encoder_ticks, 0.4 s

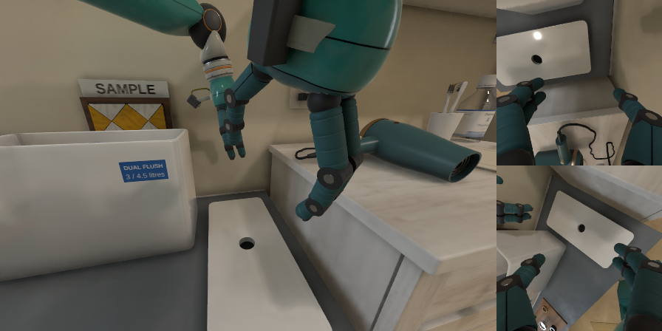R joints 115 36 -86 122 -104 64 49, 363 84 1015, 34 30 -89, -31 -86 -41, 103, tips 0 -61 145, 12 59 147, -12 59 147. L joints 103 64 -95 86 110 -65 -119, 557 218 985, 14 -19 -97, 92 39 5, 104, tips 0 61 145, 12 -60 147, -12 -60 147. Torso joints 480. Base. Head 23 20. Camera 194 37 1075, 87 37 -34, 39 -92 0
3353,2462,1064,3433,860,2773,2609,103,0,-61,145,12,59,147,-12,59,147,3216,2778,971,3024,3294,1313,695,104,0,61,145,12,-60,147,-12,-60,147,480,0,0,2048,2309,2276

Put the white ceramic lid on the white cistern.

3266,2395,1010,3403,818,2791,2822,104,0,-62,146,12,60,147,-12,60,147,3122,2600,944,2748,3393,1200,672,104,0,62,145,12,-59,147,-12,-59,147,480,0,0,2048,2309,2276
